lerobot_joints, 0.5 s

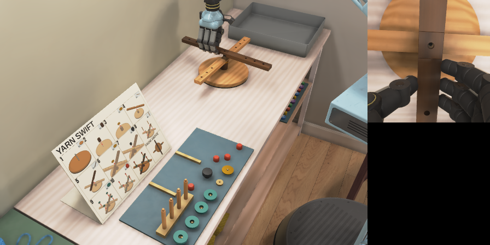R joints 12 59 18 73 -20 55 -92, 863 -27 127, -7 -1 -100, -21 98 0, 28, tips 0 -27 175, 30 25 178, 0 24 178, -30 24 178. Torso joints 580. Base. Camera -171 1125 1006, 55 -52 -65, -69 -73 -1
{"j1.pos": 11.8, "j2.pos": 59.0, "j3.pos": 17.8, "j4.pos": 73.0, "j5.pos": -19.7, "j6.pos": 54.9, "j7.pos": -91.6, "grip.pos": 18, "thumb_x.pos": 0.0, "thumb_y.pos": -26.5, "thumb_z.pos": 175.4, "index_x.pos": 30.3, "index_y.pos": 24.5, "index_z.pos": 177.6, "middle_x.pos": 0.0, "middle_y.pos": 24.3, "middle_z.pos": 178.0, "ring_x.pos": -30.3, "ring_y.pos": 24.2, "ring_z.pos": 177.9, "t1.pos": 579.6, "forward.pos": 0.0, "left.pos": 0.0, "turn_left.pos": 0.0}

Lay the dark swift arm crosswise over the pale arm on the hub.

{"j1.pos": 12.3, "j2.pos": 59.8, "j3.pos": 18.2, "j4.pos": 72.8, "j5.pos": -19.3, "j6.pos": 54.7, "j7.pos": -92.2, "grip.pos": 8, "thumb_x.pos": 0.0, "thumb_y.pos": -2.9, "thumb_z.pos": 166.2, "index_x.pos": 30.3, "index_y.pos": 12.6, "index_z.pos": 173.8, "middle_x.pos": 0.0, "middle_y.pos": 11.5, "middle_z.pos": 174.0, "ring_x.pos": -30.3, "ring_y.pos": 11.3, "ring_z.pos": 173.9, "t1.pos": 579.7, "forward.pos": 0.0, "left.pos": 0.0, "turn_left.pos": 0.0}
